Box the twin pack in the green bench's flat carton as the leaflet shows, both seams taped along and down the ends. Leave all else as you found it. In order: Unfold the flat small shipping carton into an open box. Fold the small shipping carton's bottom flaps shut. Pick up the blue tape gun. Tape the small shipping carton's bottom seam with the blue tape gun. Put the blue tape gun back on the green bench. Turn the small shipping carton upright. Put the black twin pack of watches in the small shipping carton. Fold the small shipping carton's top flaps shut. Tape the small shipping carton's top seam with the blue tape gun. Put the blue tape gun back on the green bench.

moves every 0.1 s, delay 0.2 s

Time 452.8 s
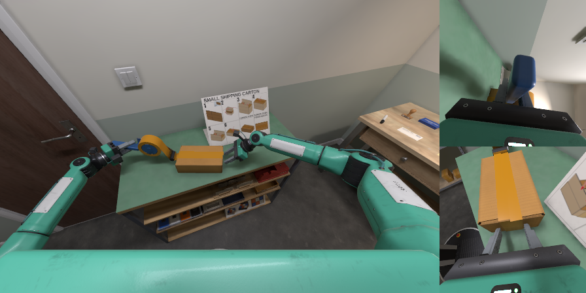C548 R507661367429571502503500600050e613597305 L394638375565513575521402499022e362622240 E500548

R502499498
R502498497
hold
hold
hold
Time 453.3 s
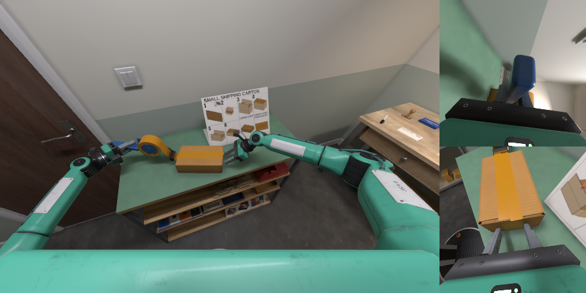C548 R507661366429571502503500600050e613597304 L394638375565513575520402499022e362623240 E500548

L502497499
L505497499
R501499499 L507497499
L507498498
L507498498
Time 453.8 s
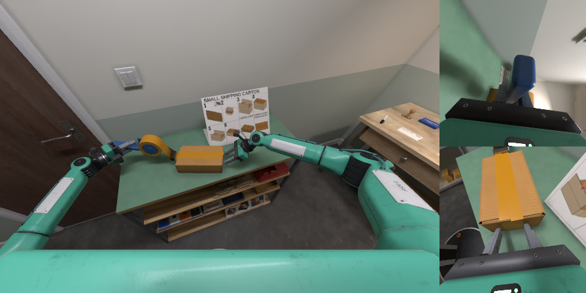C548 R508661366429571502503500600050e614597304 L395638375565513575520402499022e362623240 E500548

L507498499
L507497499
L507497499
L507497498
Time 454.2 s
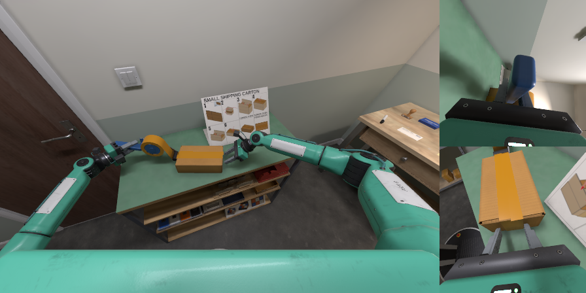C548 R508661366429571502503500600050e614597304 L398638375564513575520402499022e363623240 E500548

L507497498
L508498499
L508498499
R500499499 L500498499
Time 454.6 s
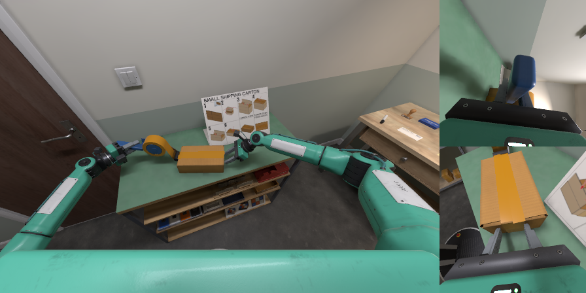C548 R508661366429571502503500600050e614597304 L399638375564513575521402499022e363623239 E500548

hold
hold
hold
L501497498
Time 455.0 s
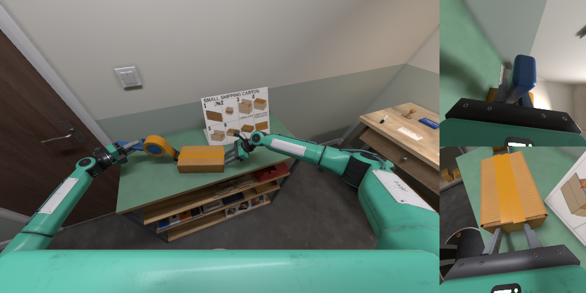C548 R508661366429571502502500600050e614597304 L399638375565513575520402499022e363624240 E500548

hold
L502497499
L505498499500500498500
L507500499
L507505499
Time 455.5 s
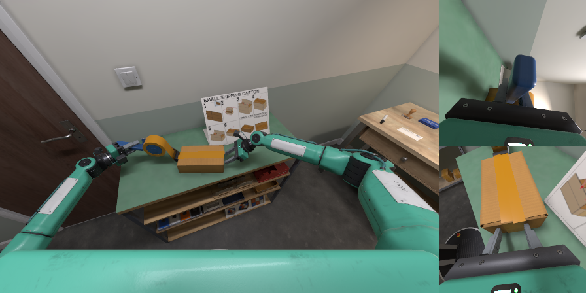C548 R508661366429571502503500600050e614597304 L399638375565513575520402499022e363624240 E500548

L506509499
L505511498
L504510498
hold
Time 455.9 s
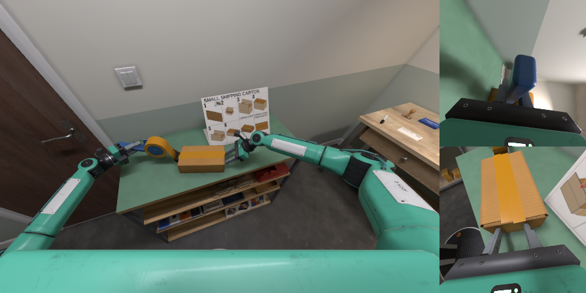C548 R508661367430571502502500600050e614597304 L400641375564514575521402499022e364625240 E500548

L504500499
hold
hold
L507492499500500501500
L511486499500500505500
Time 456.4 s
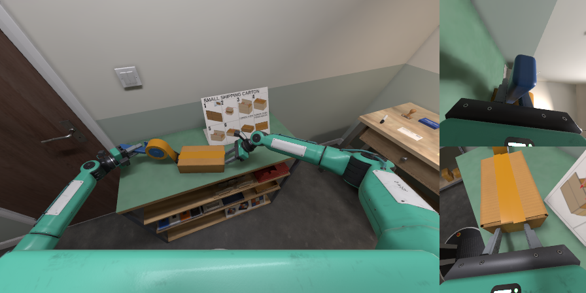C548 R508661366430571502502500600050e614597304 L400644375564514575521402499022e366627240 E500548

L514480499500500509500
L515476499500501511500
L517474500500501513500
L518474500500501514500e470451516
